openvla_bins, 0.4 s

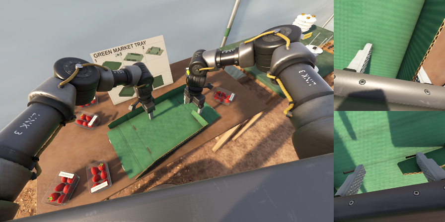R 143 -19 763, 4 61 79, 56 64 -52, 99. L -109 11 781, 1 58 81, -57 -67 48, 65. Base. Camera 659, 0 -58 -82

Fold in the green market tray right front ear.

120 65 140 158 110 139 230 128 128 128 128 128 128 148 128 128 128
